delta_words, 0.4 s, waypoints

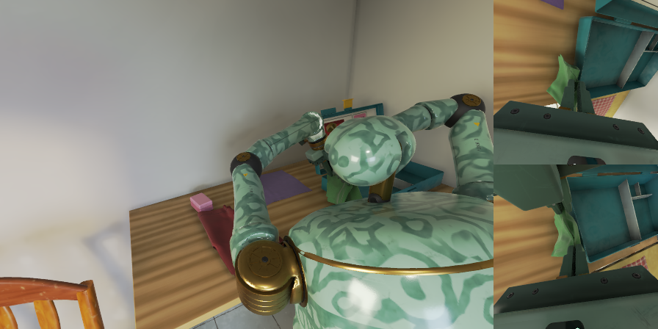R 321 402 729, 20 83 51, 85 -41 33, 3. L 285 404 805, 41 91 6, 86 -41 31, 7. Base. Camera 544, -3 40 92, 100 8 0

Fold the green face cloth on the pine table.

R left 8 down 3 near 3 tipaway 3 tipright 9 close 3 L left 8 down 2 near 4 tipaway 3 tipright 9 close 1 B500500500
